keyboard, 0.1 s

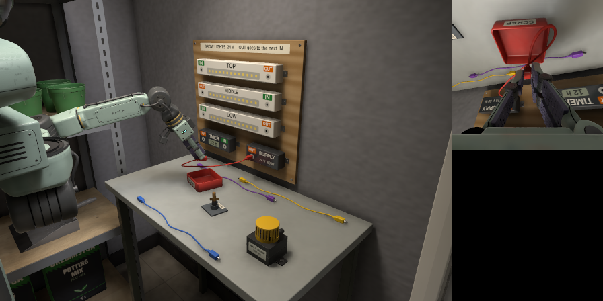R -104 404 1044, 46 86 21, -41 0 91, 13. Base. Camera 1323, -1 35 94, 100 2 0

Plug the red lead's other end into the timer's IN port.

> d7 r1 w16 q5 x13
